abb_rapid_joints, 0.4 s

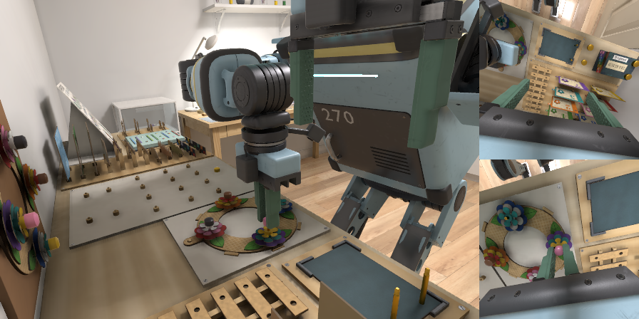R joints 120 -1 -90 85 -90 90 -90, 456 90 49, 0 0 -100, 7 100 0, 16. L joints 152 49 -100 100 -67 100 -128, 489 263 240, 0 0 -100, 0 100 0, 110. Torso joints 357. Base. Camera 713 424 298, -50 -80 -33, -83 55 -7
T_ROB_R: MoveAbsJ [120.1,-1.3,-90.4,84.7,-90.4,89.5,-89.9], vmax, fine, tool0;
T_ROB_R: g_MoveTo 15.8;
T_ROB_L: MoveAbsJ [151.8,48.7,-99.7,100.4,-67.3,100.0,-128.0], vmax, fine, tool0;
T_ROB_L: g_MoveTo 110.0;
Set_torso [357.3];
Set_base [0.0,0.0,0.0];

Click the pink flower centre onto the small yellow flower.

T_ROB_R: MoveAbsJ [119.1,-1.1,-91.3,84.9,-91.4,88.5,-89.8], vmax, fine, tool0;
T_ROB_R: g_MoveTo 0.0;
Set_base [-0.1,-0.2,0.0];
